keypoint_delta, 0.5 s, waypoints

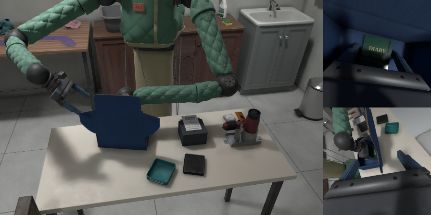R -335 703 977, 77 64 -5, -9 2 -100, 110. L -177 944 1017, -4 86 -50, -100 0 8, 98. Base. Camera 964, 0 60 80, 100 0 0

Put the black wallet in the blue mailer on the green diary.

R500500500 L500466503501501503501500501 B500500500
